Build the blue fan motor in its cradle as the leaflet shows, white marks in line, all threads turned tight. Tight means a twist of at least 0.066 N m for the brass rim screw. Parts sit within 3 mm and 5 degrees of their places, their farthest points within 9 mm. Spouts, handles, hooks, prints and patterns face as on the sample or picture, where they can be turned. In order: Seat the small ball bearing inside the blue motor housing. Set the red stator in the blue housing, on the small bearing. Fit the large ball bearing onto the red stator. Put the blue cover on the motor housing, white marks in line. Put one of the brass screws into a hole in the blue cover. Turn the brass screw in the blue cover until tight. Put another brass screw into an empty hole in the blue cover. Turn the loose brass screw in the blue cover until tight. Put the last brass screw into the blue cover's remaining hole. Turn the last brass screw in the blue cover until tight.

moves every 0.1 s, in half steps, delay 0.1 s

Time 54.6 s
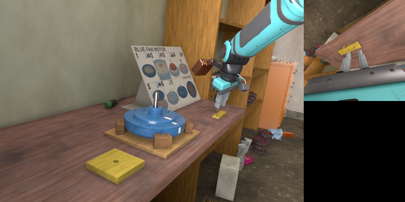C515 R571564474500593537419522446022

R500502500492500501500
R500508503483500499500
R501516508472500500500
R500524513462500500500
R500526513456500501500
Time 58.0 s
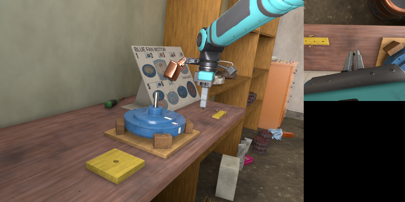C515 R548559453501600500468501405007

R410470396501456502500
R413474400499454502500
R420478409500452502500
R432484422498452500500
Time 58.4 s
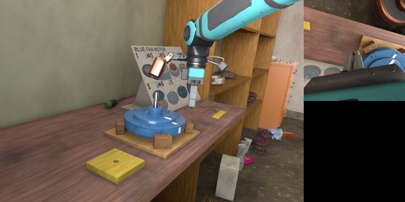C515 R534555437501600501491501400007

R446490439498450500500
R462496454498454500500
R476502470500460502500
R486504484500470502500
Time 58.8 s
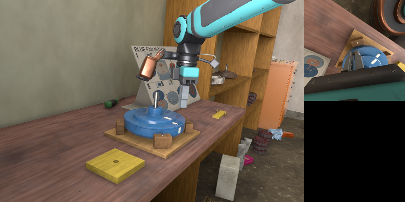C515 R526554428501600500517500401007

hold
hold
hold
hold
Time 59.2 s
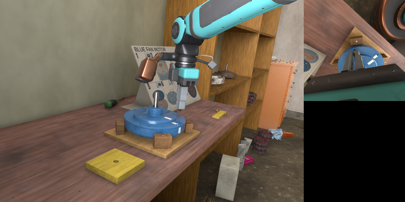C515 R524555427500600500527500404007

hold
R501500496
R501504496
R503508497
R503510497
R502512499
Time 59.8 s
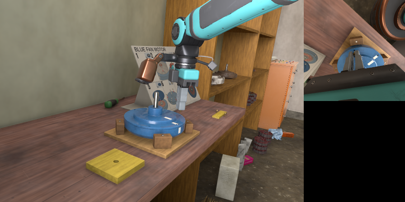C515 R524556427500600500527500404007

R501512498
R501512498
R501512498
R501512498
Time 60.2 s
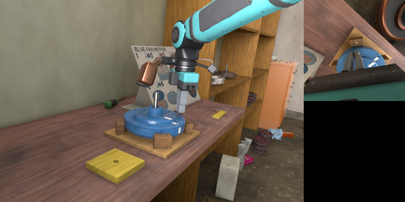C515 R525558427500600500527500404007

R501512498
R501510498
hold
hold
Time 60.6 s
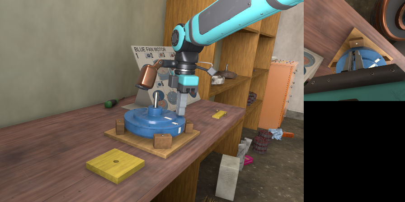C515 R525560427500600500527500404007

hold
hold
hold
hold
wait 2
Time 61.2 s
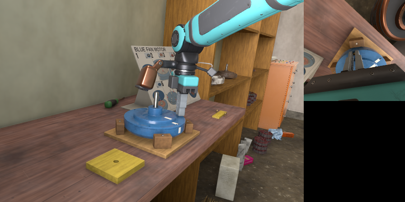C515 R525560427500600500527500404007

hold
R501498498500534500500
R501498498500570500500
R500498498500608500500
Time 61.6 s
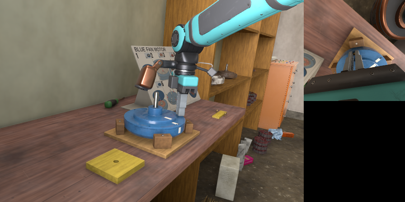C515 R525560427500600500524500403007

R500498498500630500500
R500498496502644500500
R501498496502650500500
R500496496502654499500
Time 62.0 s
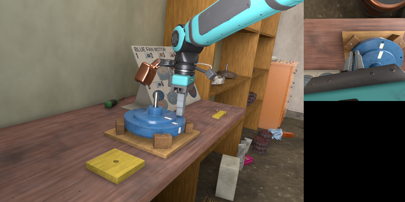C515 R525561427500600499454499411007

R501496497502654499500
R501496496500654500500
R501496496500654500500
R500496496500654500500
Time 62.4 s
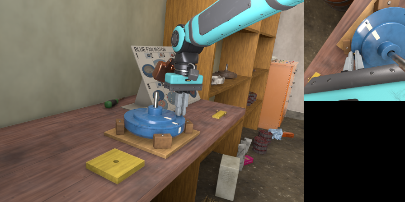C515 R525561427500600500404500473007

R499496496500654500500
R500496496500654500500
R499496496500654500500
R498496496500654500500
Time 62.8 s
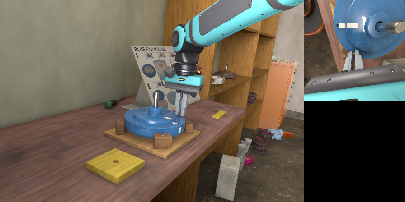C515 R525561427500600501415500552007

R499496496498654501500
R498496496499654502500
R497496496499654502500
R499496497499654502500
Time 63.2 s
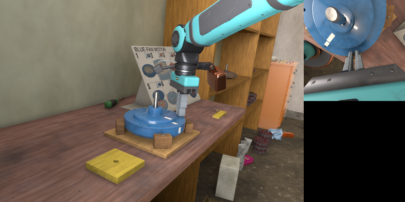C515 R525561427500600501480499598007

R498496496498652502500
R498496496498642502500
R499496496499626503500
R498496497500588500500
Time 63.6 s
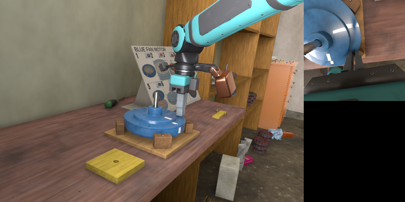C515 R525561427500600500556499583007

R499496498498544501510
R499496499499486501506
R498496499499436502500
R500498497500394500500
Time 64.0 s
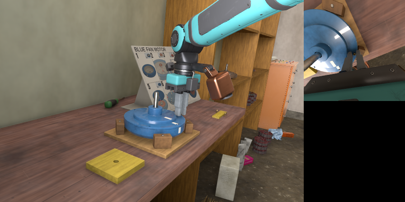C515 R525560427500600500575500566013

R500498497500366500500
R500498497500352500500
R501496497500346500500
R501498498500344500500
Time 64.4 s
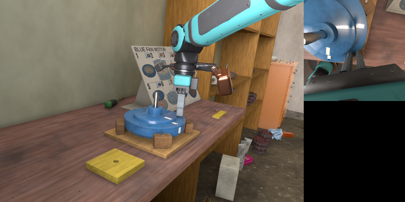C515 R525560427500600499513501599013

R500498498502342500500
R501498496502342500500
R502496496502342501500
R502496497500344500500
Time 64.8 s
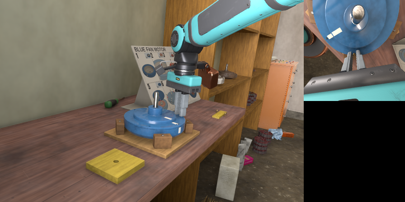C515 R525561427500600500435500576013

R500496497500344500500
R499498498500344500500
R499498498501342502500
R502498498500342502500
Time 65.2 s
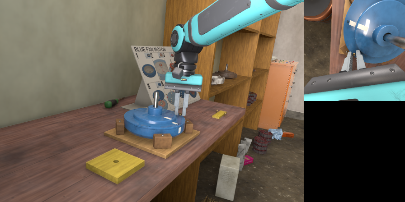C515 R525560427501600500400501503013

R502498498500342500500
R501498498500344500500
R501498498500344500500
R500498497500344500500
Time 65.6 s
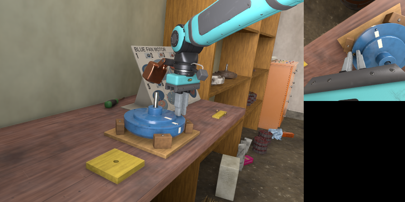C515 R525560427501600500424501435013

R500496497500344500500
R501496497500342500500
R501496498498342500500
R500498498498342500500
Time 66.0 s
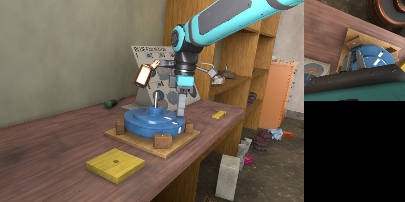C515 R525560427500600501508501400013

R500498498498344500500
R501498498500344500500
R501498498500346500500
R501498499500354500500
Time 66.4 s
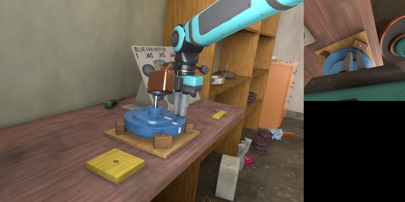C515 R525560427500600500579500439013

R501498497500372500500
R499498498499410498500
R500498498500448498500
hold
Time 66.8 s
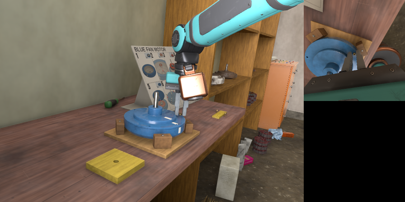C515 R525560427500600500600500499013

hold
hold
hold
R500496498502534500487
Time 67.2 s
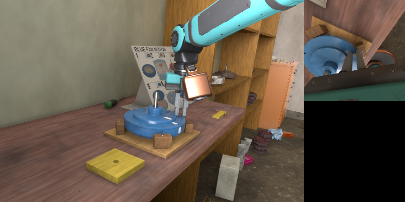C515 R525561427500600500600500505013

R500496498502568500500
R500496496500604500500
R500496496500626502500
R499496496500638502500
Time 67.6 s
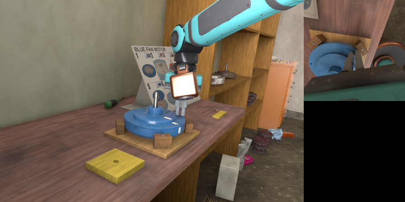C515 R525561427501600500596499470007

R501496497501644502500
R501496497501646502500
R500496497501646501500
R499496497502646501500
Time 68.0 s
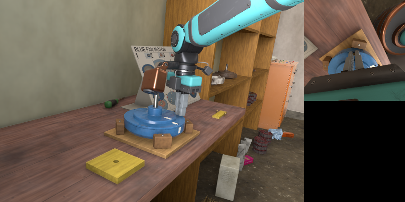C515 R525561427500600500549500413007

R499496497502646501500
R501496496502646500500
R500496496502646500500
R499496496502646502500
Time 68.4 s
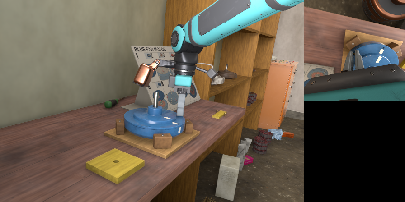C515 R525561427500600500473500404007

R500496496501646502500
R501496497501646502500
R500496497500646500500
R500496497500646500500
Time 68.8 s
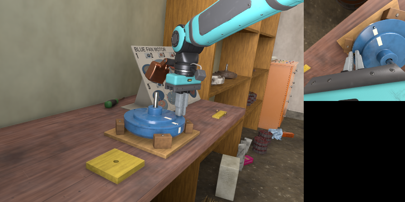C515 R525561427500600500419500442007

R499496497500646500500
R501496496500646500500
R500496496500646500500
R499496496500646500500
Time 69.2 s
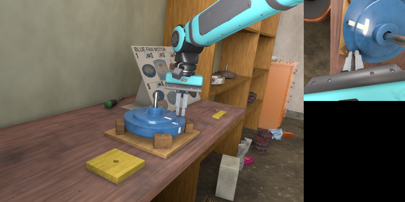C515 R525561427500600500403500526007

R501496497500646500500
R501496497500646500500
R500496497500646500500
R500496497500646500500
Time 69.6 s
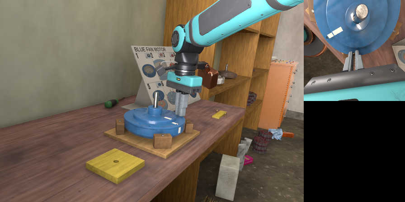C515 R525561427500600500449500586007

R499496497500646500500
R501496496500646500500
R500496496500644500500
R499496496498636500500
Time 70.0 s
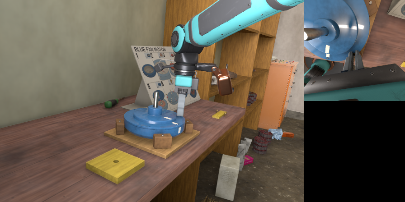C515 R525561427500600501524499597007

R501496496498620501500
R501496497498584501500
R500496497498542501510
R500496497499486501506
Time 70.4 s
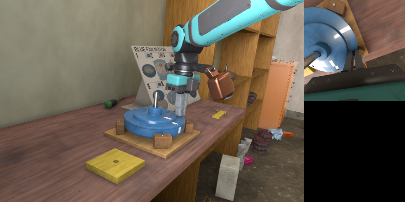C515 R525561427500600500575499566011

R500496497500436500500
R500496497500392500500
R500498497500366500500
R500498497500352500500
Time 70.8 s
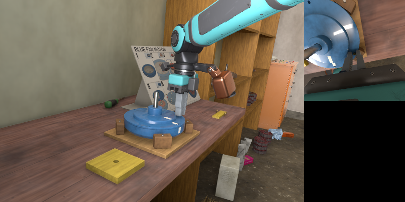C515 R525560427500600500550500586013

R501498497500346500500
R501498498500344500500
R500496498502344500500
R500498498502344500500
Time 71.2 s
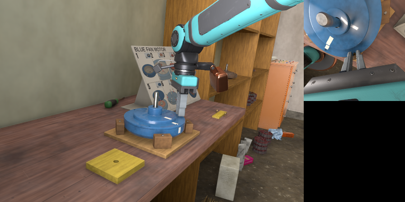C515 R525560427500600499482501598013

R501496498502342501500
R501498498500342500500
R500498497500342500500
R501498497500344500500
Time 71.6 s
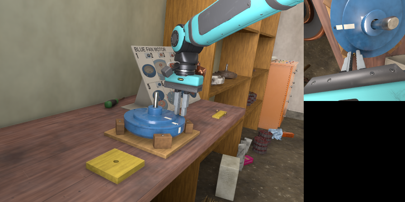C515 R525560427500600500415500552013

R501498497500344500500
R502496498500344502500
R500496498500342502500
R501496498499342502500
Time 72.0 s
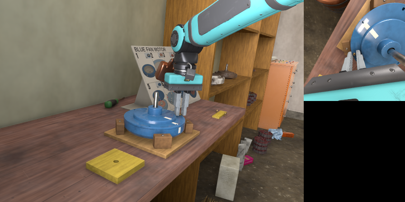C515 R525560427500600500407500462013

R501498498500342500500
R500498497500344500500
R500498497500344500500
R501498497500344500500
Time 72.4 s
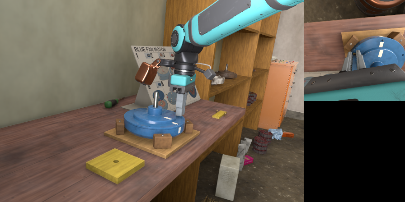C515 R525560427500600500457500410013

R501498498500342500500
R502498498500342500500
R500498498500342500500
R501498498498344499500
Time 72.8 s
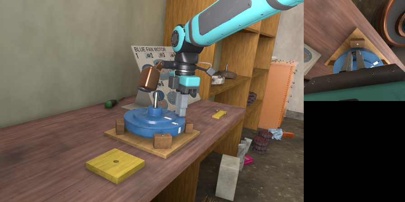C515 R525560427500600501548500412013

R499496497498346499500
R500496497499356499500
R501496497500372500500
R501498497500410500500
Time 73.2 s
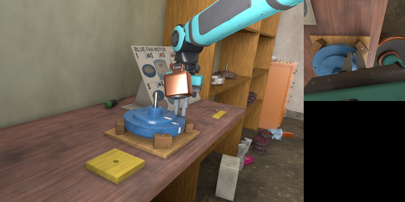C515 R525560427500600500596500474013

R500498498500448500500
R500498498
hold
hold
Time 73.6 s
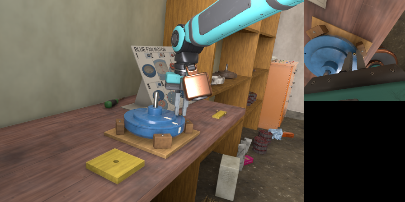C515 R525560427500600500600500504013

hold
R500498498500534500487
R500498498500568500500
R500498498500604500500
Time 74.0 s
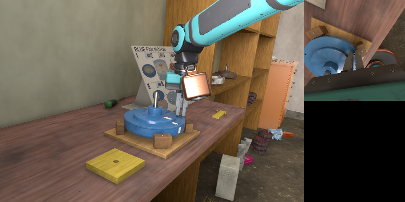C515 R525560427500600500600500498007

R500498498500626500500
R500498498500638500500
R501498497500642500500
R501498497501644502500
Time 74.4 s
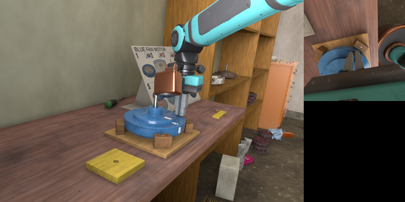C515 R525560427500600500578499437007

R500498497501646501500
R501498498502646501500
R501498498502646501500
R501498496502646500500
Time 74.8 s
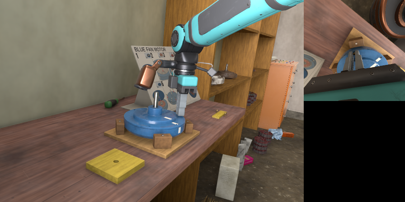C515 R525560427500600499521499402007

R500498496502646500500
R501498496502646500500
R501498497500646500500
R501498497500646500500
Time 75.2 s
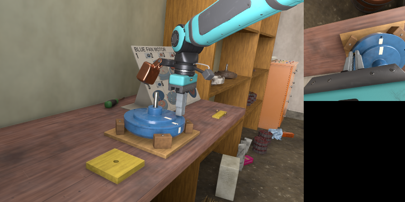C515 R525560427500600500439500421007

R502498496500646500500
R501496496500646500500
R500496496500646500500
R501496496500646500500
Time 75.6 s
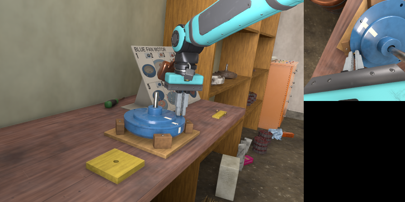C515 R525561427500600500403500477007

R500496496500646500500
R499496496500646500500
R500496496500646500500
R500496496500646500500
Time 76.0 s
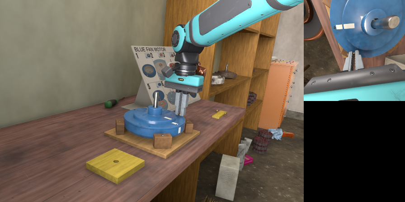C515 R525561427500600500420500561007

R499496496500646500500
R500496497500646500500
R499496497499646502500
R499496496498646501500
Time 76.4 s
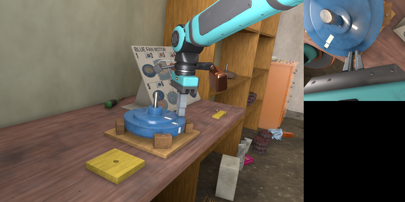C515 R525561427500600501476499597007

R498496496498644502500
R499496496498636500500
R499496496498620501500
R499496498500584500500
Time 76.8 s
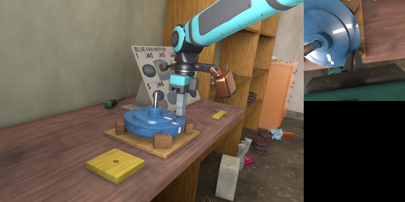C515 R525561427501600500558500582007

R500496497500542500510
R500496497500484500506
R500496497500436500500
R500498497499392502500
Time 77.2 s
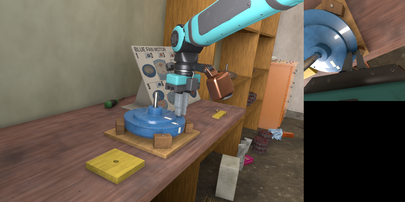C515 R525560427501600500576499565013

R500498497500366500500
R500498497500352500500
R501498497500346500500
R500496498500344500500
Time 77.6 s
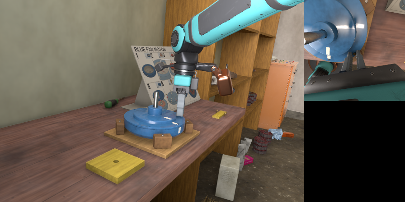C515 R525560427500600500523500597013

R500498498500344500500
R500498498502344500500
R501498498502342501500
R501496498502342501500
